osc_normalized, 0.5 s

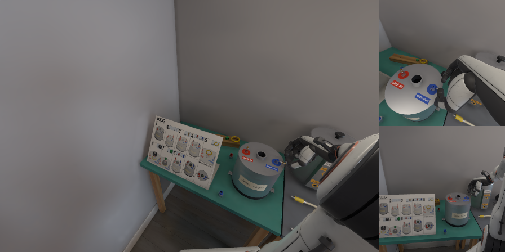R 463 -300 243, 18 39 -90, 91 -41 0, 9, tips 24 44 154, 25 87 156, 9 62 105, -14 57 93, -30 56 84. Base. Camera 27 152 787, 79 -3 -61, -4 -100 0

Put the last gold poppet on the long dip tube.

[0.002, 0.010, -0.085, 0.000, 0.000, 0.000, 0.89, 0.000, 0.006, 0.000, -0.001, 0.007, 0.001, 0.000, 0.000, 0.000, 0.000, -0.001, 0.006, 0.000, 0.000, 0.000, 0.000, 0.000, 0.000]
